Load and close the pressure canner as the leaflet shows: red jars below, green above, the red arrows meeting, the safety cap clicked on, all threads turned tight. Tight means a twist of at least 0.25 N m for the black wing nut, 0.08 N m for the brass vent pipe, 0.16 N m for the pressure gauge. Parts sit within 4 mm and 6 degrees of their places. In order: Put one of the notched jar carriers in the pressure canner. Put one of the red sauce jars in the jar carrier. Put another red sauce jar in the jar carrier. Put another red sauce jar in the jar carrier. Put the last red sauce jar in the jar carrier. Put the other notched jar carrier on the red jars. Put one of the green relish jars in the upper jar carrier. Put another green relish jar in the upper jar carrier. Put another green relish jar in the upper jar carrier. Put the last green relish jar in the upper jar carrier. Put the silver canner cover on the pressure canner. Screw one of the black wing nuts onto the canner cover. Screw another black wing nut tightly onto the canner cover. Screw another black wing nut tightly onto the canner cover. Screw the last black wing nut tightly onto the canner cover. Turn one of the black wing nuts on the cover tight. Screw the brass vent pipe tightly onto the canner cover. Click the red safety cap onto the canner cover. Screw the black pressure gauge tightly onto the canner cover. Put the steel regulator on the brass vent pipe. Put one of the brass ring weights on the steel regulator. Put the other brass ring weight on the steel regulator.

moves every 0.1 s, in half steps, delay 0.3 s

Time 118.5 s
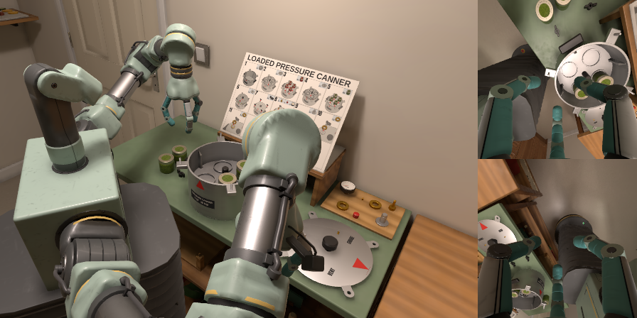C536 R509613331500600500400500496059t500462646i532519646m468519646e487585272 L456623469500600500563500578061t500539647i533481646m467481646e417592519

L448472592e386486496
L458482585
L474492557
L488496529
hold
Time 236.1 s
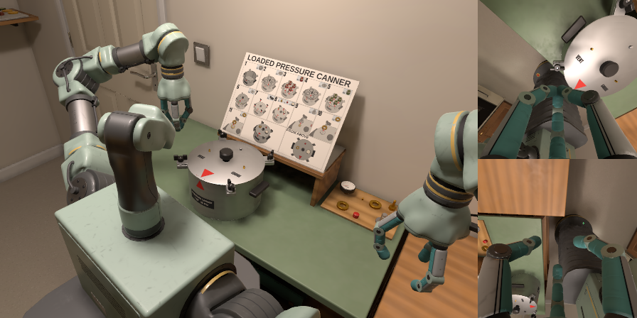C536 R570613337500600500411500455059t500462646i532519646m468519646e575585274 L453626462502600496579500561000t500507646i505495647m492497647e386592462

L498524496
hold
hold
hold
L497484499
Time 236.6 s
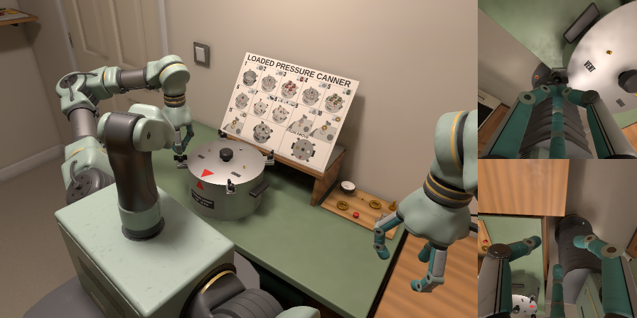C536 R570613337500600500411500455059t500462646i532519646m468519646e575585274 L453643460502600496579500561000t500507646i505495647m492497647e384601464

L497472499
L499476498
L499490498
L499500498
hold
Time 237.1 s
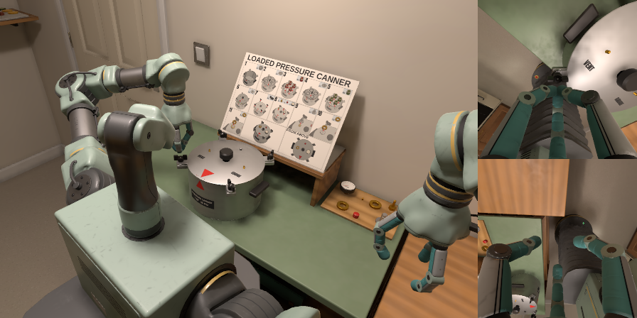C536 R570613337500600500411500455059t500462646i532519646m468519646e575585274 L453641461503600496579500561000t500507646i505495647m492497647e384601464

hold
hold
L499504498
L499508498
L499512498
L497512499
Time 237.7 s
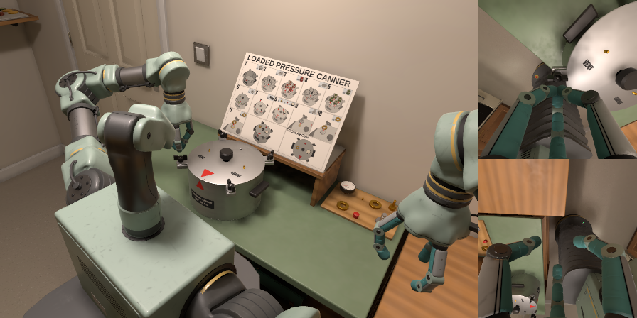C536 R570613337500600500411500455059t500462646i532519646m468519646e575585274 L453640461502600496579500561000t500507646i505495647m492497647e384600464

hold
hold
hold
hold
L499500498t500498499i498501498m503501498
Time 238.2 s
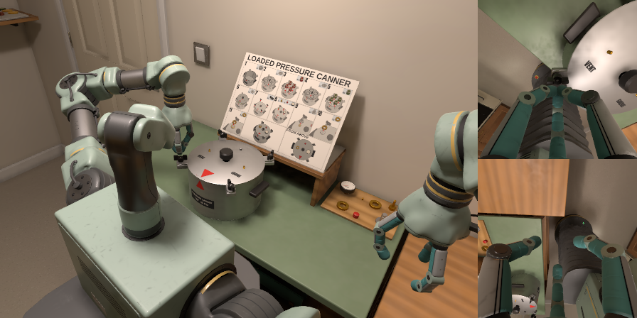C536 R570613337500600500411500455059t500462646i532519646m468519646e575585274 L453643461502600496579500561000t500507646i505495647m492497647e384602464

L499504498t500510501i509495501m493496500
L496516500503498501500t500521501i520488501m482490501
L494526501505498502500t500525500i523487500m479488500
L490534498506500504500i516491500
L488532492506500504500
L494520475t500502500i503499500m497498500
L498510455
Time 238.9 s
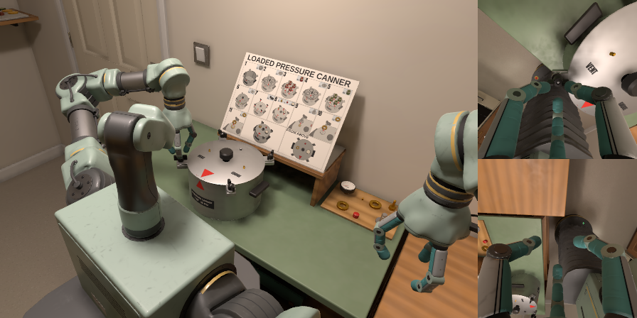C536 R570613336500600500411500455059t500462646i532519646m468519646e575585274 L453645461502600498579500562034t500526647i521486647m479489647e383603464

L487502445t500499500
L471500447t500498500i500501500
L452498468t500497500
L442498492t500496499
L446498521t500494499
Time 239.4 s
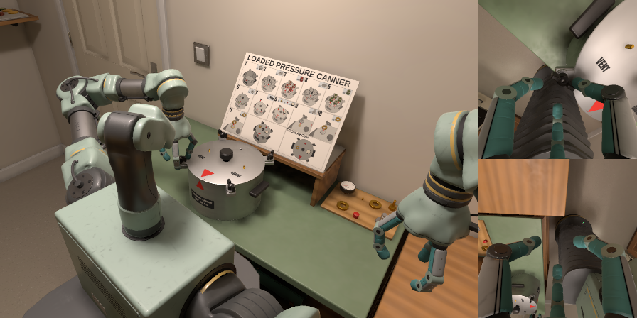C536 R570613337500600500411500455059t500462646i532519646m468519646e575585274 L452650456500600501578499562052t500535647i529482647m471484646e383604465

L460498543
L489498555t500495499
L515500557
L541500539t500501500e540478518
L555500516t500504501
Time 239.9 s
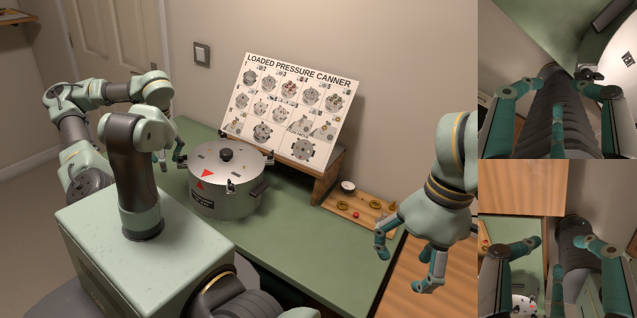C536 R570613336500600500411500455059t500462646i532519646m468519646e575585274 L442650454500600500579500562049t500531646i529483647m471484646e374608461

L555500485t500506502
L544498460t500507502
L518498445t500506502
L491498439t500504501
L464498450
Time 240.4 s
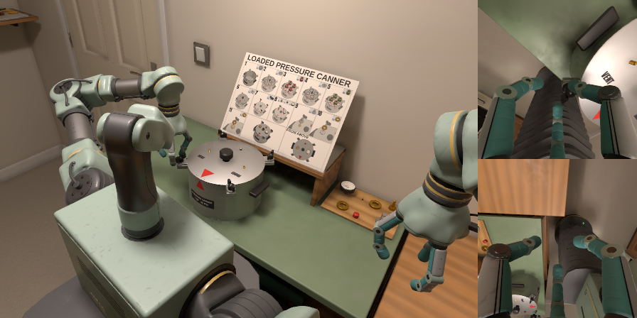C536 R570613337500600500411500455059t500462646i532519646m468519646e575585274 L449650462500600500578500562047t500529646i529483647m471484646e380605463

L446498471
L442498501t500496499
L448498526t500494499
L468498548t500493498
L493500560
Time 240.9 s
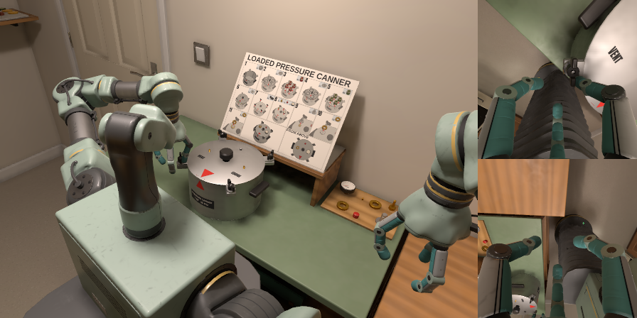C536 R570613336500600500411500455059t500462646i532519646m468519646e575585274 L448650452500600501578500562054t500539648i529483647m471484646e380606463

L523500553
L545500535
L555500507t500504501
L554498479t500505502
L535498455t500505502
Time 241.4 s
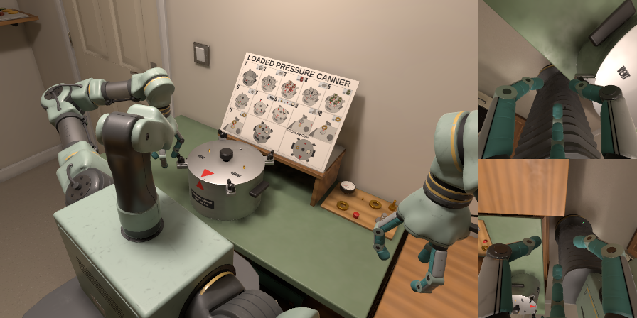C536 R570613336500600500411500455059t500462646i532519646m468519646e575585274 L443650460500600500579500562047t500529645i529483647m471484646e375608461

L514498440t500505501e518484506
L484498442e491496495
L461498454
L444498480t500497500
L441498505
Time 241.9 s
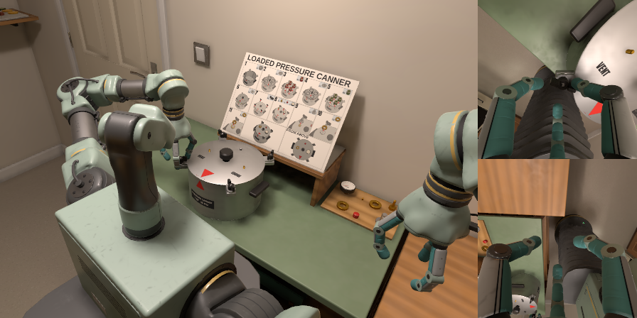C536 R570613337500600500411500455059t500462646i532519646m468519646e575585274 L452651457500600500578500562051t500535647i529483647m471484646e383605465

L453498533t500494499
L473498553t500494499
L501500558t500496499
L528500551
L548500527t500502500
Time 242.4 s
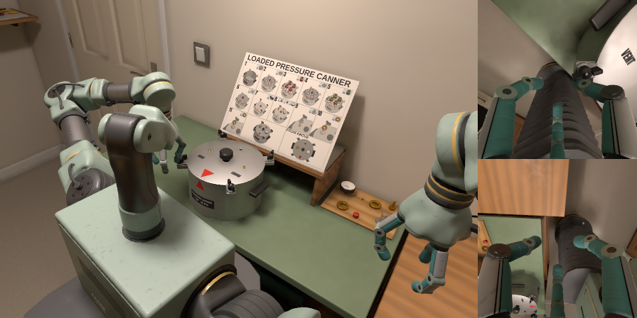C536 R570613336500600500411500455059t500462646i532519646m468519646e575585274 L443651453500600500579500561052t500535647i529483647m471484646e375608461

L557500502t500504501
L549498473t500505501
L537498454t500506501
L525494457t500505501
L520490470
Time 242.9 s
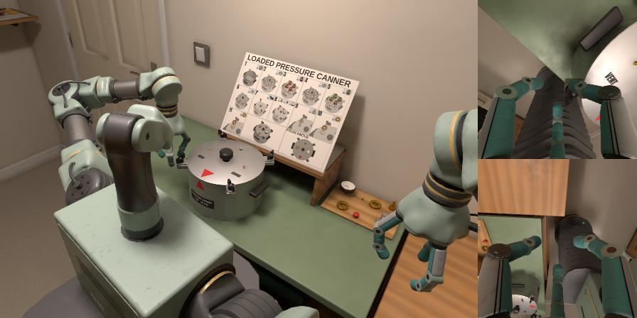C536 R570613337500600500411500455059t500462646i532519646m468519646e575585274 L448651462500600500578500562047t500529645i529483647m471484646e379607463

L512478486
L504468500499498498500t500498500
L500472515499484498500t500498500
L499484524500472500500
L499494522500474500500t500499500
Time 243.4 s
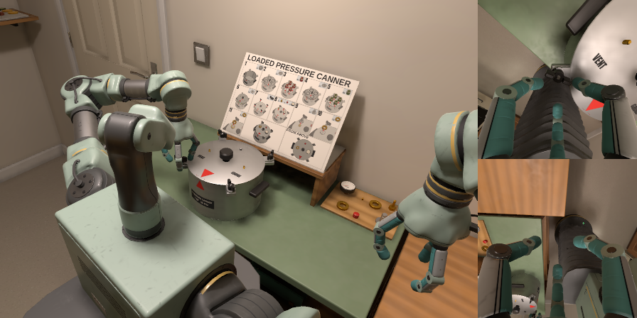C536 R570613336500600500411500455059t500462646i532519646m468519646e575585274 L454650455500600500578500562052t500536647i529483647m471484646e386604466

hold
hold
hold
hold
L499498498t500494500i495503500m507503500
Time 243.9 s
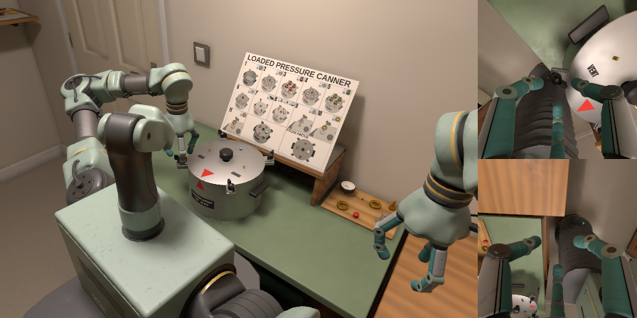C536 R570613337500600500411500455059t500462646i532519646m468519646e575585274 L455647459500600500570500572050t500533647i529483647m471484646e386603466

L500500500500496500500m509504500
L500508500500472500500t500494500i495503500m505502500e503498501
L500518500500448500500t500494500i495503500m504502500
L499524498500450500500t500496499i495503498m504502499
L497526499500474500500t500489496i486508494m514508494
L495518498500524500500t500496499i496503499m503502499
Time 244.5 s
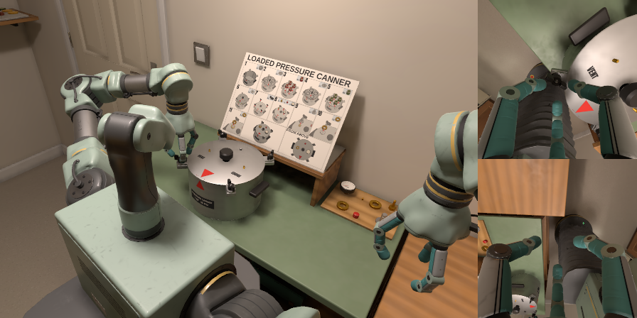C536 R570613336500600500411500455059t500462646i532519646m468519646e575585274 L455647459500600500566500575038t500527647i525486647m478487647e386603466

L492508497500570500500t500493498i492505497m507504497
L489502494500598500500t500505502i506497503m494497503
L487500495500610500500i507497503
L488500497500614500500t500504502i509497504
L488498498500614500500i507499502
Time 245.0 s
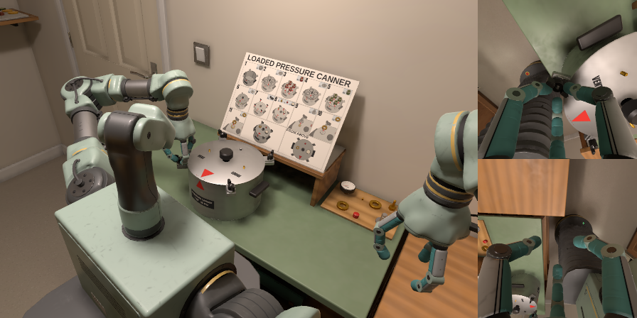C536 R570613337500600500411500455059t500462646i532519646m468519646e575585274 L454651460500600500562500578019t500520645i514491644m486492644e385605466

L489498500500614500500
L488498503500614500500t500498499i506501501
L489498505500614500500t500497499i506502501e492490492
L492498506500614500500t500496498i506503501
L493498505502614499500t500495498
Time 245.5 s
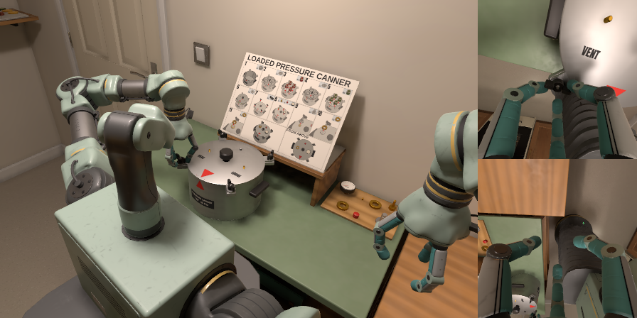C536 R570613336500600500411500455059t500462646i532519646m468519646e575585274 L452652459500600500600500509032t500527648i519486647m481489646e383605465

L493498505502610499500t500493498i507504501
L495498504501590502500
L494498502501568502500t500492497
L497498497500496500500t500490497i510509501
Lt500488496i512511501
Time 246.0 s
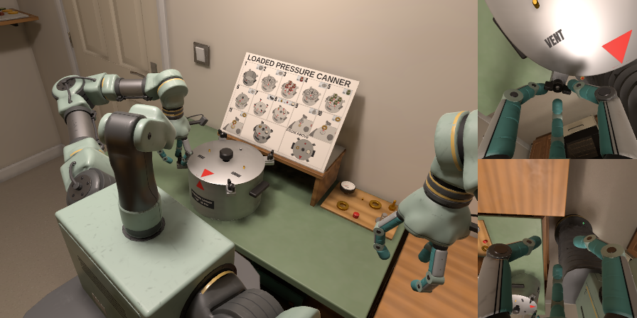C536 R570613337500600500411500455059t500462646i532519646m468519646e575585274 L451652461501600500575500434033t500528648i517484647m481489646e381603463

Lt500487496
Lt500486495
L503498503t500485495i507511500
L503498503502498499500t500488495i510510499m496498500
L503496501502488499500t500494495i516507499m492495500
